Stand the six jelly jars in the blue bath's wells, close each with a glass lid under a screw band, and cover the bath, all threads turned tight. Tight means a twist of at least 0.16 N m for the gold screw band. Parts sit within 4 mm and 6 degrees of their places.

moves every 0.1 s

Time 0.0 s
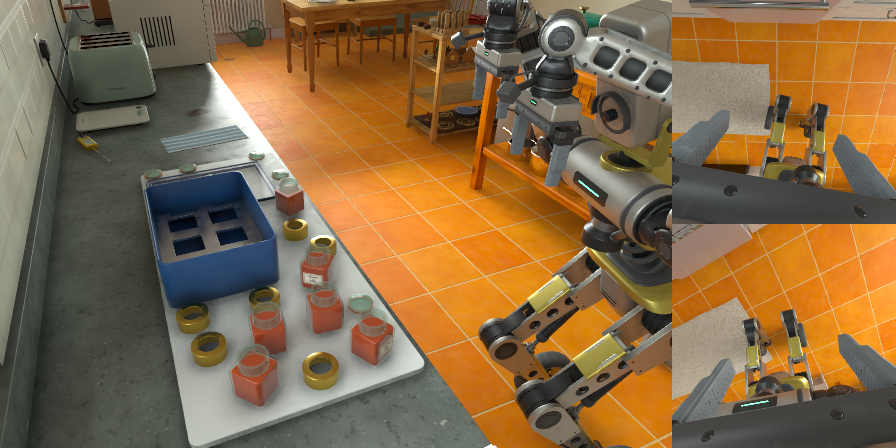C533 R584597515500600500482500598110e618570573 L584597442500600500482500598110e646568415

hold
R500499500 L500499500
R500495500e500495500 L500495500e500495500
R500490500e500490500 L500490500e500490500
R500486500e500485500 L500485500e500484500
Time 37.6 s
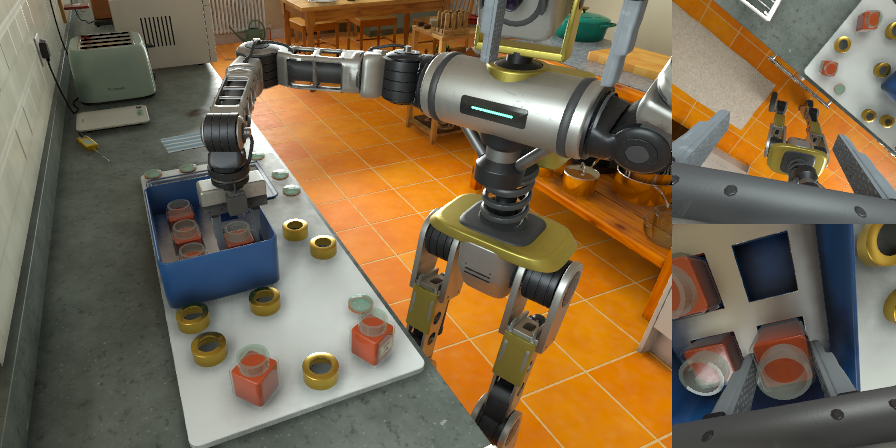C533 R456634439500600500592500539053e461571510 L553536374500600500425500567110e618507390

R500513500
R500511500
R501508500
R501504500
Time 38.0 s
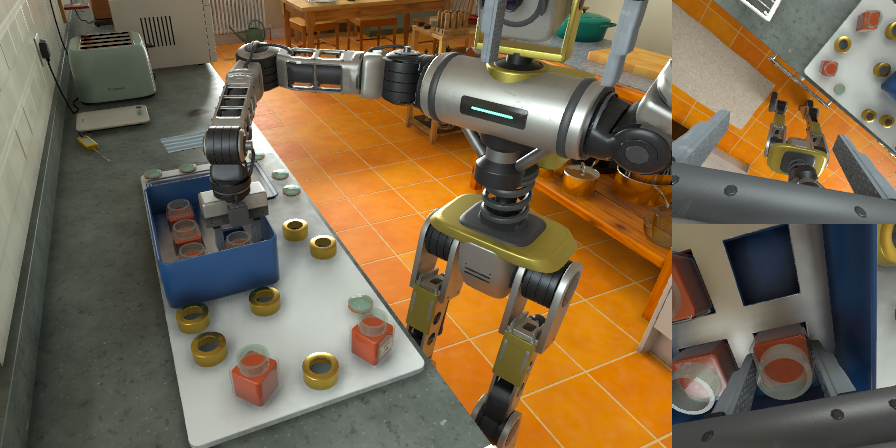C533 R456639439500600500592500539053e461572510 L553536374500600500425500567110e618507390

hold
R500500500
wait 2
R500501500500500500511
hold
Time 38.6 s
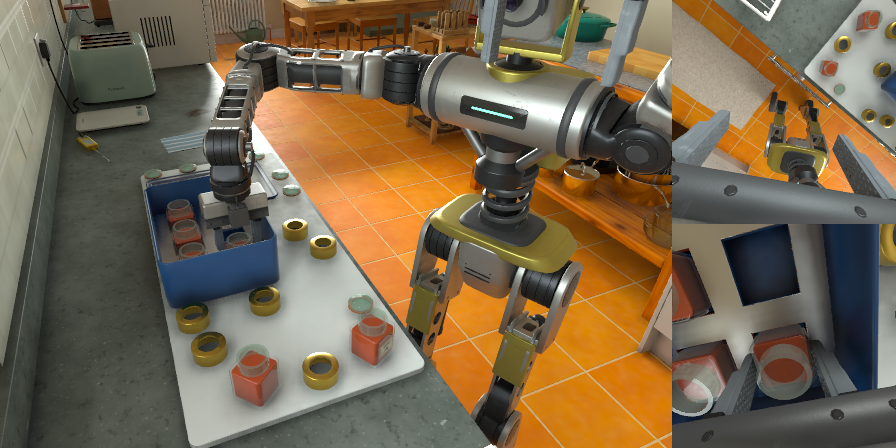C533 R456639439500600500592500539064e461572510 L553536374500600500425500567110e618507390

hold
hold
R500494500
R500484499
R502472494500498500500
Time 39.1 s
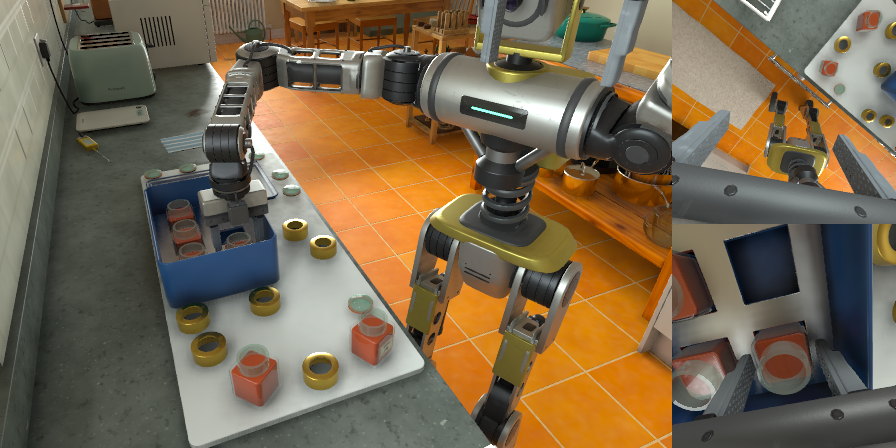C533 R456637439500600500592500539064e461571510 L553536374500600500425500567110e618507390

R503462487500494500500
R505461476500490500500
R508468465500489500500
R510479457500488500500
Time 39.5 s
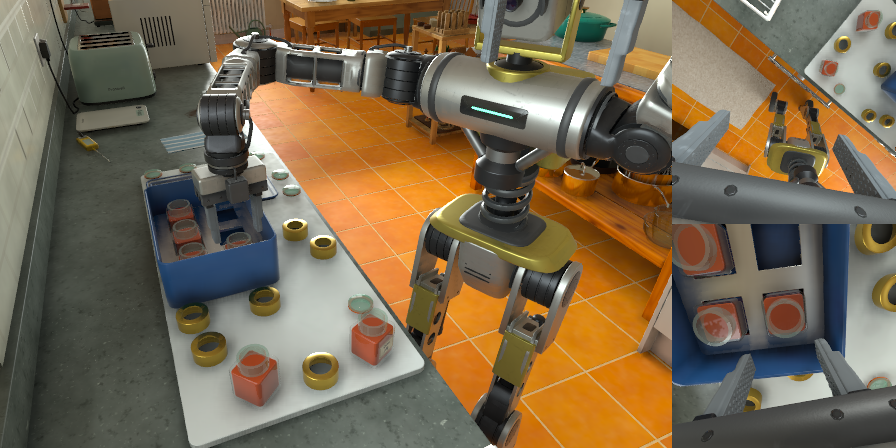C533 R458622429500600500587500550064e460566501 L553536374500600500425500567110e618507390

R511488453500487500500e502491453
R511497452500487500500e505494452
R511503451500488500500e509497451
R511508451500488500500
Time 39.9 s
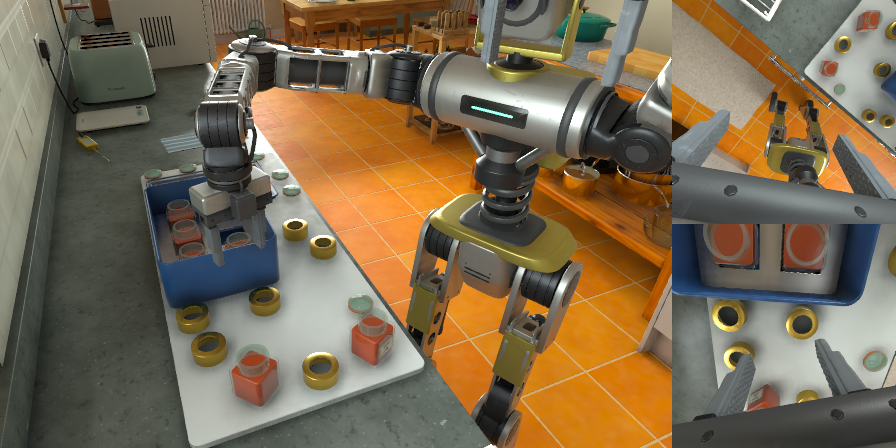C533 R462619412500600500577500563064e462564481 L553536374500600500425500567110e618507390

R511509451499487500500
R511510451499487500500
R511511451499487501500
R511511452499487501500
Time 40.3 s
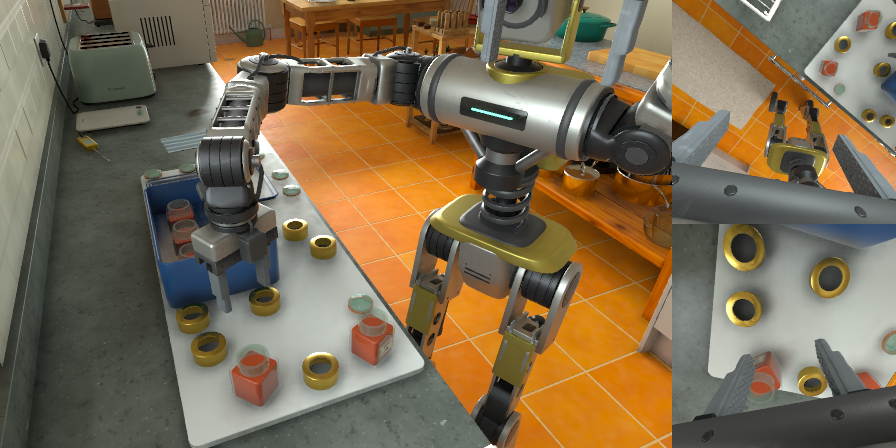C533 R467623388500600500562500578064e470567460 L553536374500600500425500567110e617508390

R510511454500488500500
R508509461500489500500
R506507470499490501500
R503504481499493501500
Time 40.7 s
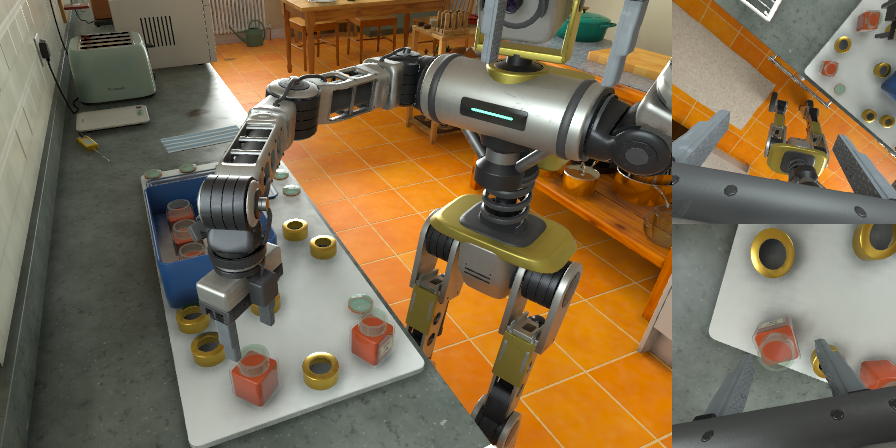C533 R471627371500600500548500588064e484571442 L553536374500600500425500567110e617508390

R501502492
hold
hold
hold
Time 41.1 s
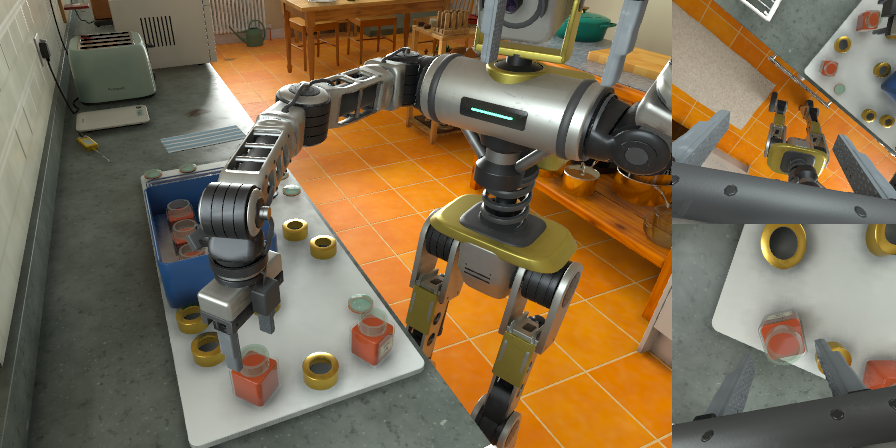C533 R472628369500600500546500589064e487571440 L553536374500600500425500567110e617508390

hold
R500517500
R500533500500501500500
R500532500
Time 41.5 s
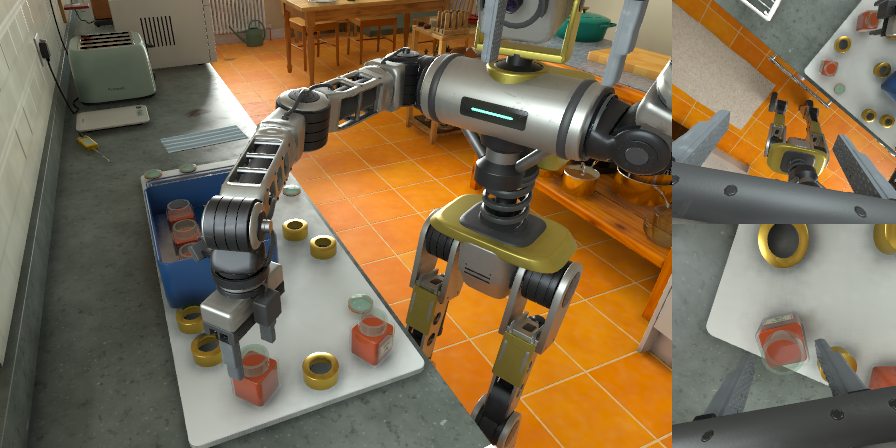C533 R472632370500600500546500589064e487575440 L553536374500600500425500567110e617508390

R500519500
R500510500
R499507500
hold
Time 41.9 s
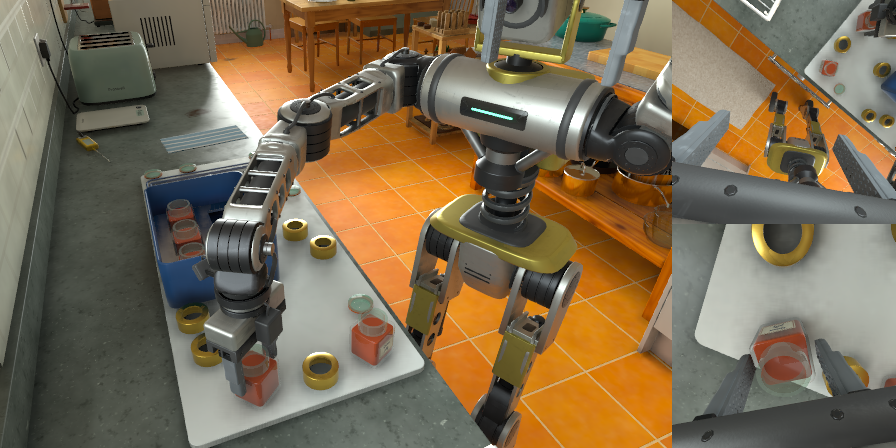C533 R472640369500600500547500588064e488578439 L553536374500600500425500567110e617508390

R500501500
hold
hold
R500500500500500500460
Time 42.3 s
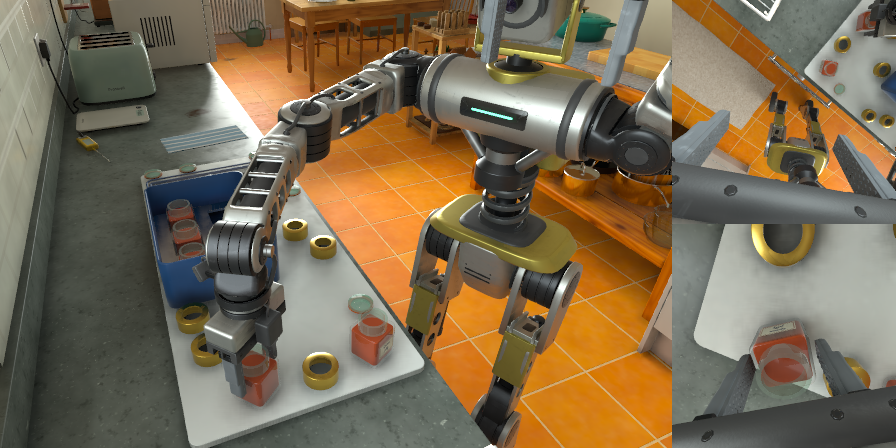C533 R472640369500600500547500588064e488578439 L553536374500600500425500567110e617508390

R500500500500500500460
R500500500500500500460
R500500500500500500490
R500498500500500500490
R500488501500500500490
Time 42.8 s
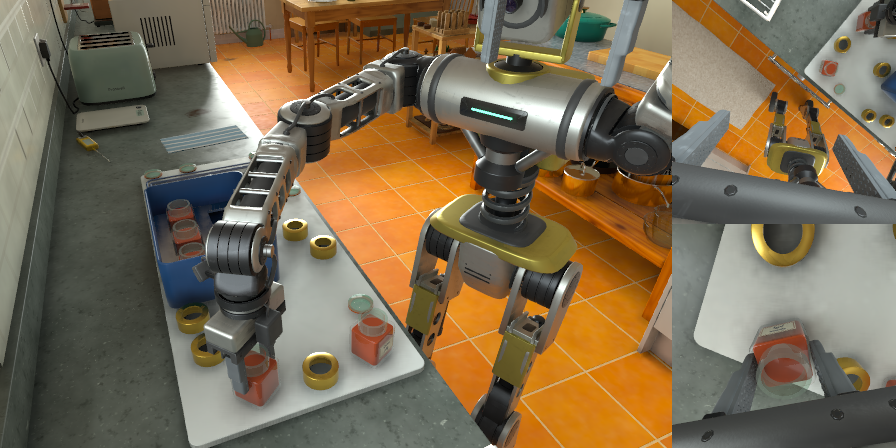C533 R472640370500600500547500588053e488578439 L553536374500600500425500567110e617508390

R499476503
R497462511500503500500
R495454519500507500500
R492455530500509500500
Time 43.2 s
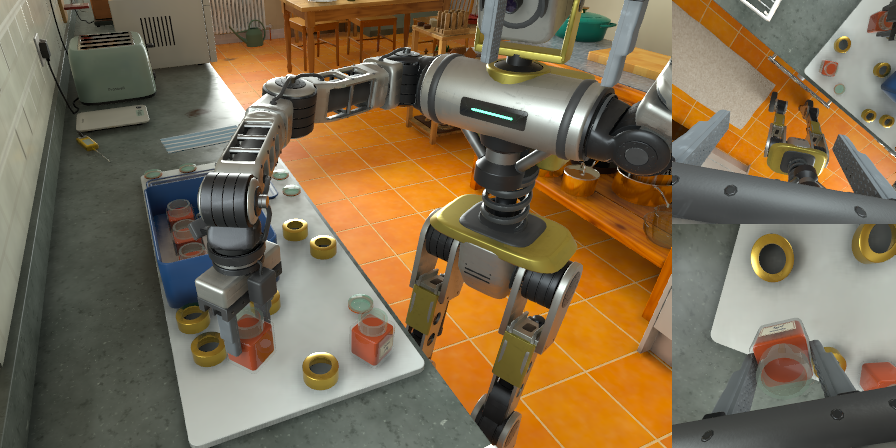C533 R470624375500600500552500585053e482570445 L553536374500600500425500567110e617508390

R490463539500510499500
R488472546500510499500
R487479550500510500500
R486486552501510500500
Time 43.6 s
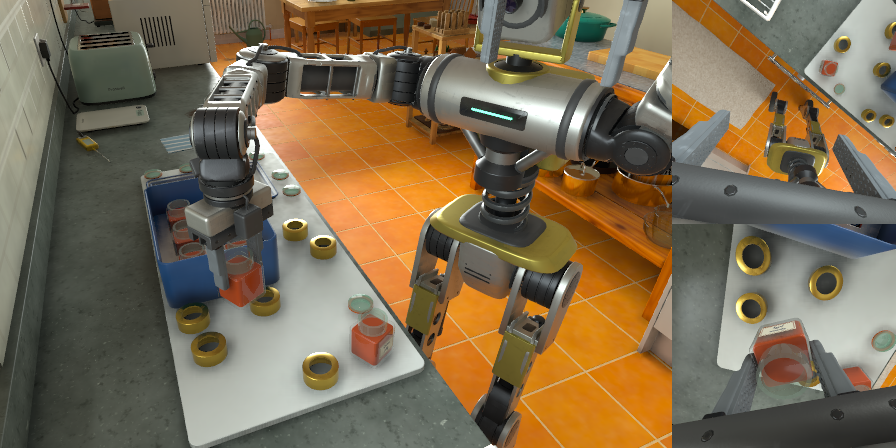C533 R465614392500600499563501578053e469563464 L553536374500600500425500567110e617508390

R486491553501510499500
R486494554500510499500e484497553
R486496554500510500500e489496554
R485497554501510500500
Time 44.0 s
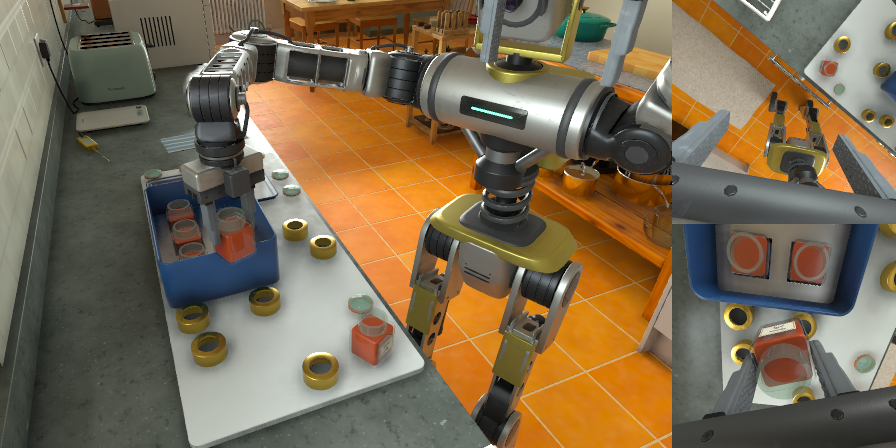C533 R459611414500600499573501568053e462561487 L553536374500600500425500567110e618507390

R485499554501510500500
R485500554500510500500
R486503553500510500500
R487508552500510499500
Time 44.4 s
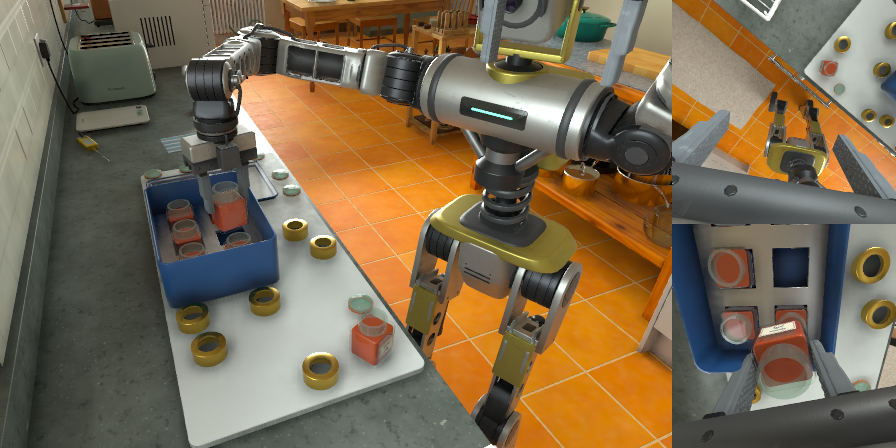C533 R453612437500600499583501556053e461564509 L553536374500600500425500567110e618508390

R487514550501510499500
R488523544501510500500
R491530535501509500500
R495530521500508500500
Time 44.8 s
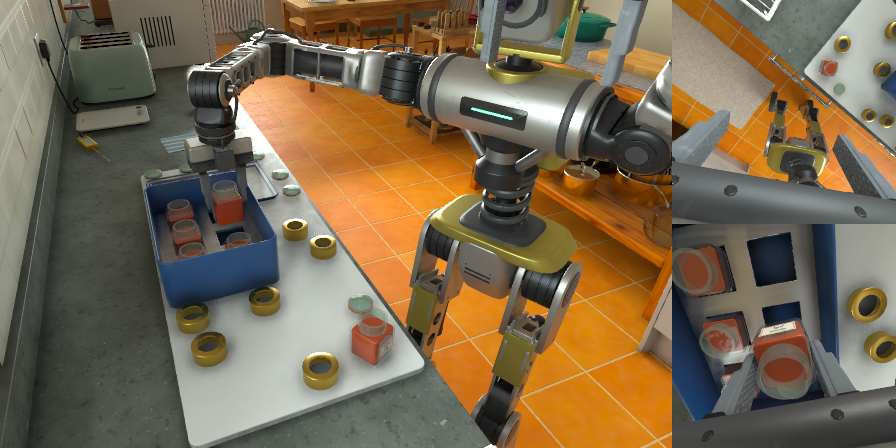C533 R448623457500600500591500542053e465570526 L553536374500600500425500567110e618508390

R497524510500506500500
R499513503500504500500
hold
hold
hold
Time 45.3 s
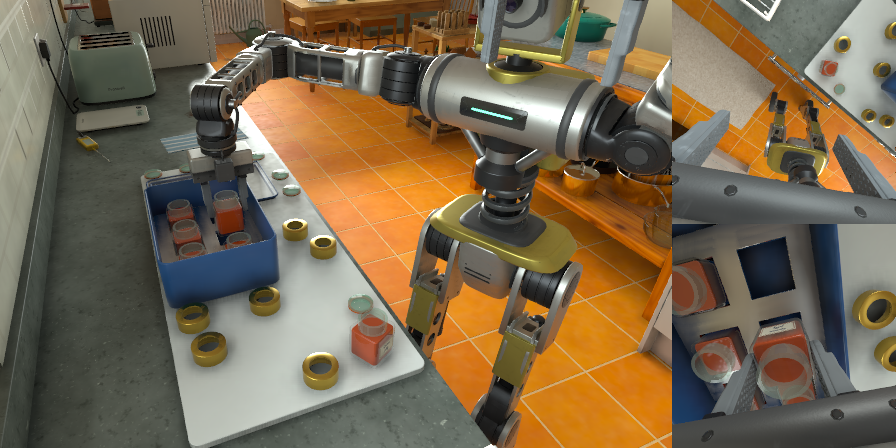C533 R447628458500600500593500538053e466572528 L553536374500600500425500567110e618508390

hold
hold
hold
R500499499
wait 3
R501503500
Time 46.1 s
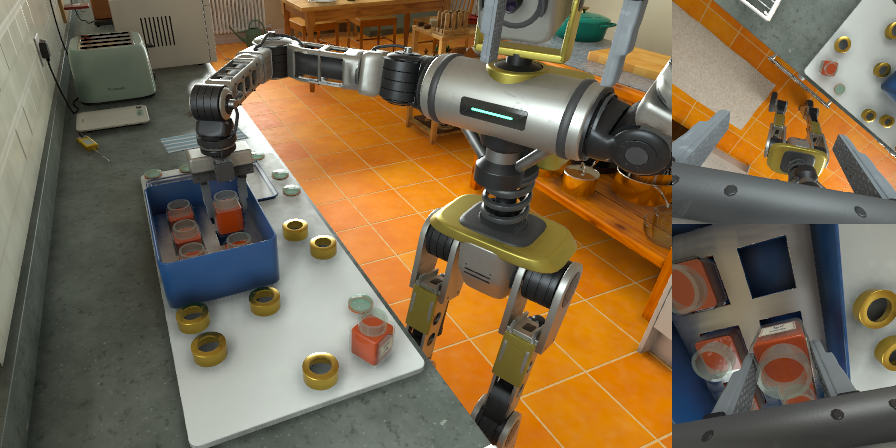C533 R447628458500600500593500538053e466571528 L553536374500600500425500567110e618508390

R501508501
R500512501501499500500
R500513501
R500514500e500499499
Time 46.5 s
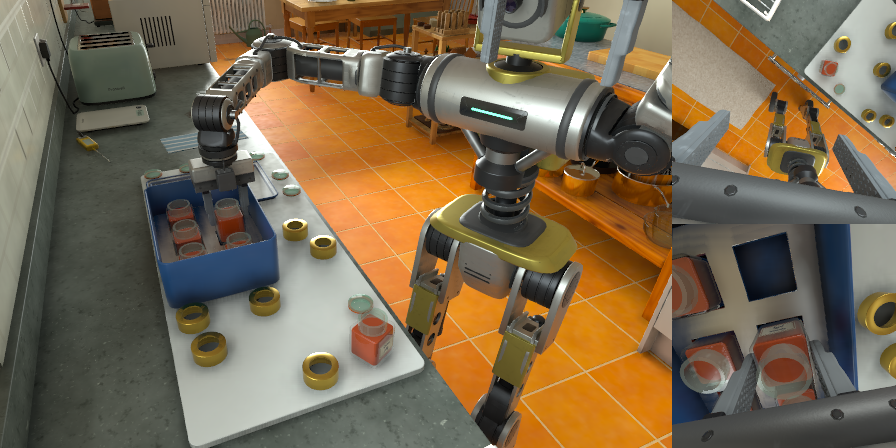C533 R447632458500600500592500539053e466572528 L553536374500600500425500567110e618508390

R500514500
R500513499
R500512500
R500508500
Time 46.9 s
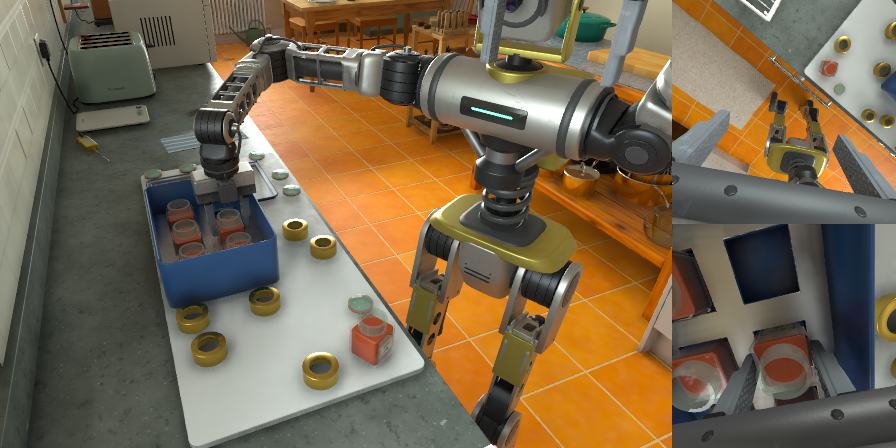C533 R447639458500600501592499539053e466573527 L553536374500600500425500567110e618508390

R500504500
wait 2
R500500500500500500500
hold
R500501500500500500511
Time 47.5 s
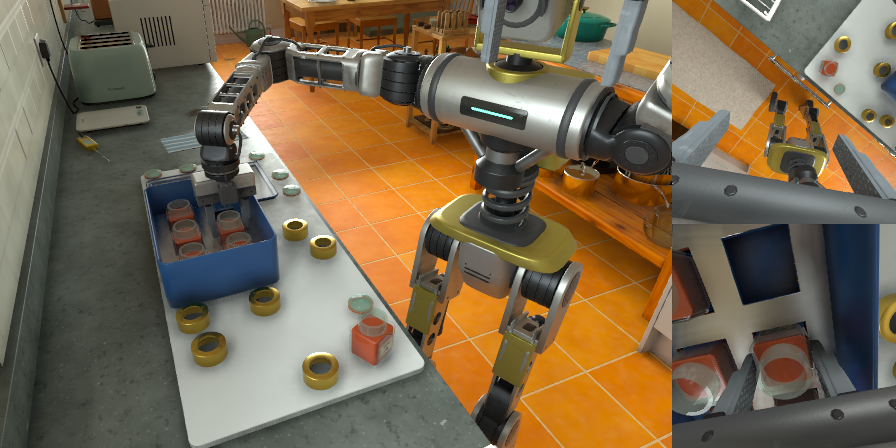C533 R447639458500600500592500539053e466573527 L553536374500600500425500567110e618508390

hold
hold
hold
R500498500
R501489500
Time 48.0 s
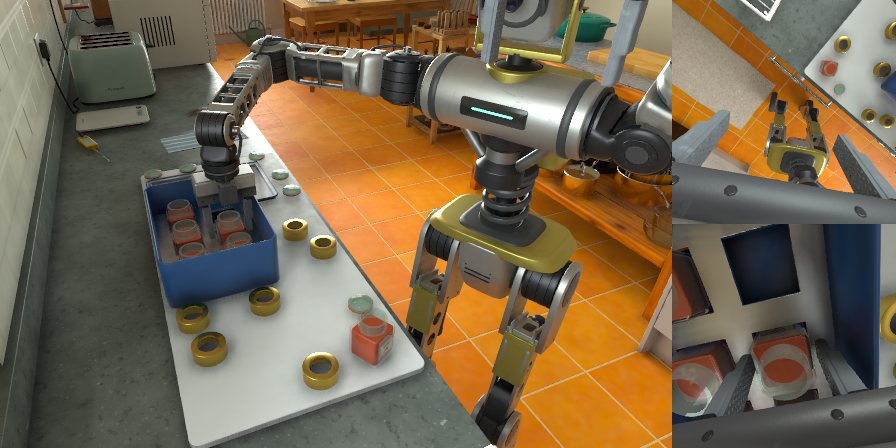C533 R447639458500600500592500539064e466573527 L553536374500600500425500567110e618508390

R502476498
R506462494500498500500
R511453488500495500500
R519455480500494500500
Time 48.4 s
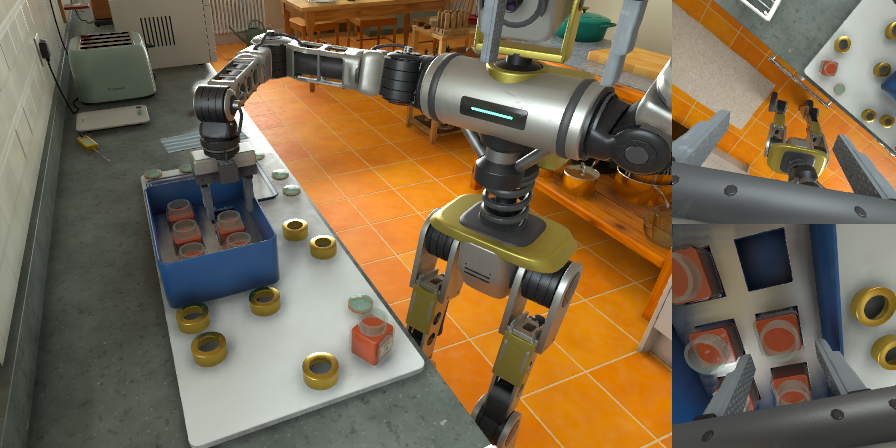C533 R450625456500600500591500542064e466570526 L553536374500600500425500567110e618508390

R526462473500493500500
R532473466500493500500e492483471
R535483462500493500500
R537493460500493500500
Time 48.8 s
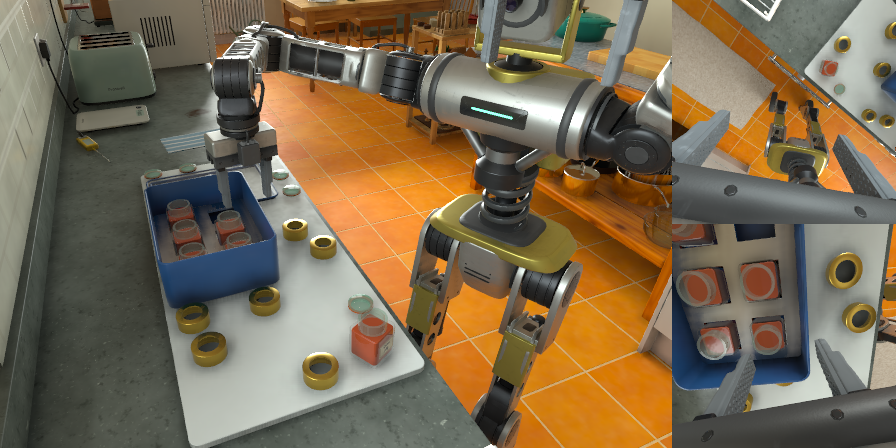C533 R463612442499600500586501551064e462564514 L553536374500600500425500567110e618508390

R538500459500493500500
R538505459500493499500
R538507460500493499500
R538508460500493500500
